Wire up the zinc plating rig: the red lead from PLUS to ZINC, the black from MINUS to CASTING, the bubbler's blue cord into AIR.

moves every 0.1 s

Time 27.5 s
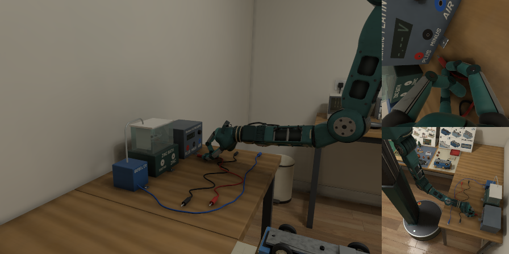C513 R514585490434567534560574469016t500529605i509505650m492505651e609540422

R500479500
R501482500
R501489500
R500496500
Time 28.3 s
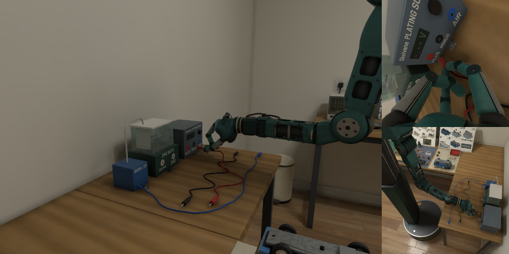C513 R514577490434567534560574469016t500529605i509505650m492505651e610540420

R496497492493498502500
R496498491492498501500
R496500493493499500500
R497500495495499500500
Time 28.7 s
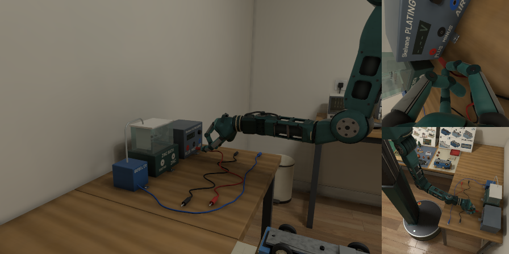C513 R513577487432569525559572463016t500529605i509505650m492505651e610540421

R497500498497499500500
R497501500498500500500
R498501500499500500500
hold
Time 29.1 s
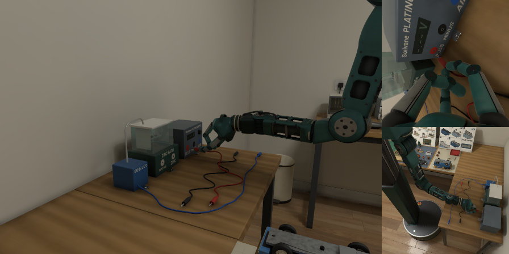C513 R511577486432570522559570461016t500529605i509505650m492505651e609540422

hold
hold
hold
R494500503
R489501506
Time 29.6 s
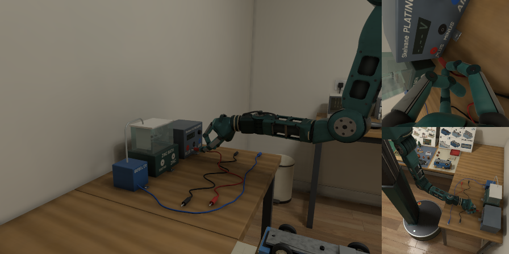C513 R511577486432570522559570461016t500529605i509505650m492505651e608540422

R489501506
R492501505
R492499505
R492498504
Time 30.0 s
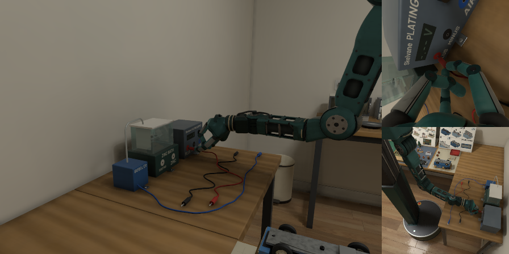C513 R507577489432570522559570461016t500529605i509505650m492505650e604539425

R490497505
R489499506
hold
R492498504
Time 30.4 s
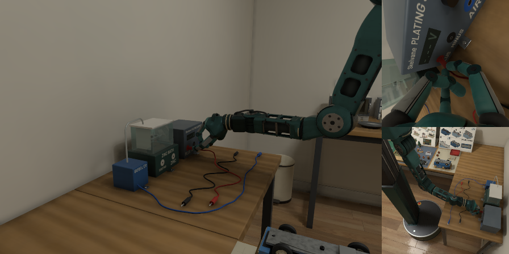C513 R504577490432570522560570461016t500529605i510506650m492505650e602538427

hold
hold
R496499502
R497500502
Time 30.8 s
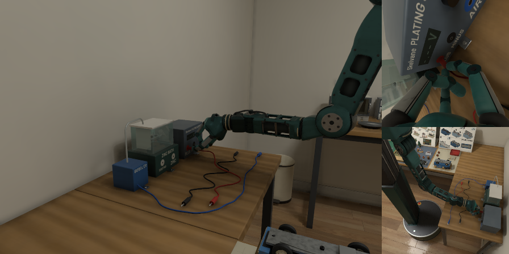C513 R504577490432570522560570461016t500529605i510506650m492505650e602538427

R494500503
R492499504
R492498504t500501502
hold
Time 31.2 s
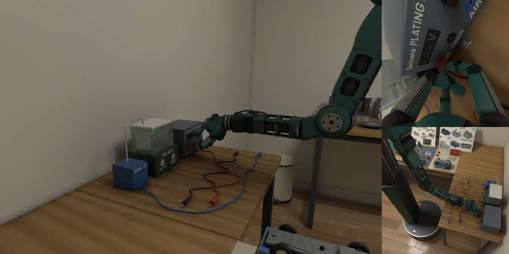C513 R504577490432570522560570461016t500529605i509505649m492505650e602538428

Rt500500498
hold
Rt500499498
R495499503
R498499501
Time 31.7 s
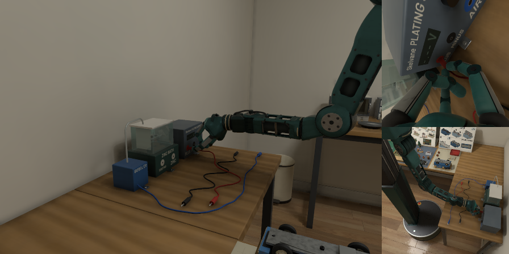C513 R504577490432570522560570461016t500529604i509505649m492505650e602538428

R500500500
R502500499
R502500499
R502500499t500501503
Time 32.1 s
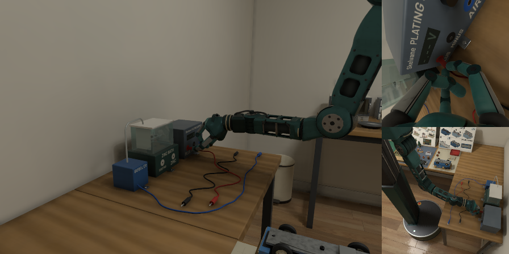C513 R505577490432570522559570461016t500529604i509505650m492505650e603539427

Rt500501502
Rt500500499
Ri507504500m493504500
Ri507504499m492504499
Ri507504499
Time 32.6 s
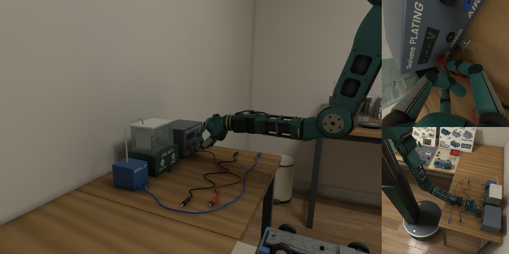C513 R505577490432570522559570461021t500529604i512507649m489507649e603539426

R500500500i507504501m493504501
Rt500500501i501501502m498501502
Rt500500502i498499503m501499503
Ri496498502
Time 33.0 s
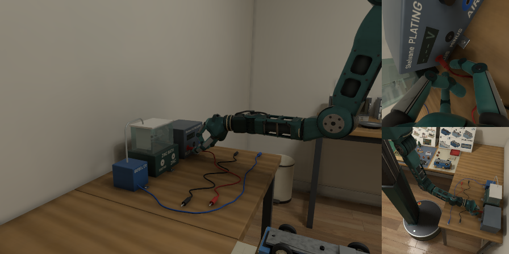C513 R505577490432570522559570461028t500529605i517510651m484509651e603539426

Rt500501502i497498502
hold
hold
hold
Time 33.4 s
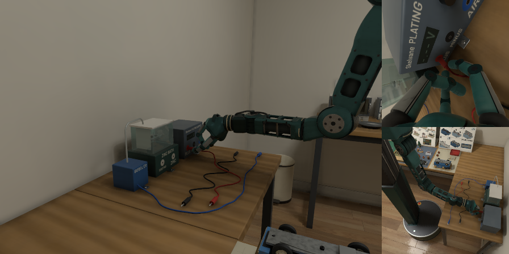C513 R505577490432570522559570461025t500530607i514508653m486508652e603539426

R501485498498502506500
R502470495494505512500
R502461493484508520500
R499458492475510527500
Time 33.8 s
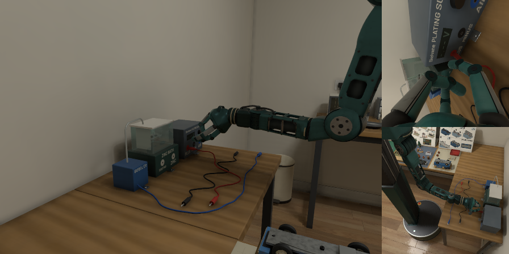C513 R505564488419556518538574444025t500530607i514508653m486508652e607540423

R498461494469510529500
R498466495466509528500
R498470496465509527500
R499475496465508527500
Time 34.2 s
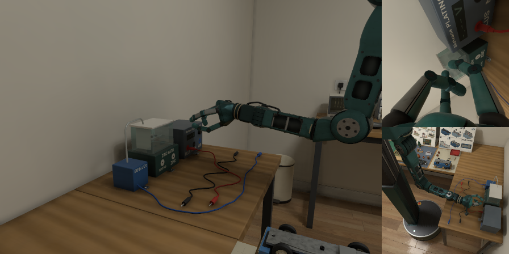C513 R504549485403524510501543410025t500530607i514508653m486508652e609540420

R501479497465507527500
R502482498465507527500
R502486499465507527500
R502489499464506527500
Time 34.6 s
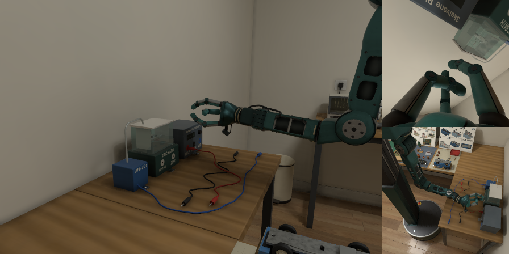C513 R505540485402489517484488402025t500530607i514508653m486508652e611541418

R503494498462506526500
R505498498460506525500
R505501497459506524500
R505505495458506522500
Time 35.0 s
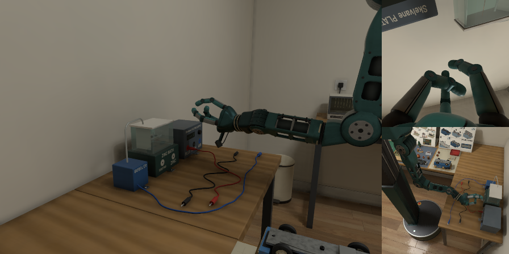C513 R507539484413470539493429430025t500530607i514508653m486508652e613541416

R506510493457506520500
R506513491457505519500
R506516487456505518500
R506519484456505515500
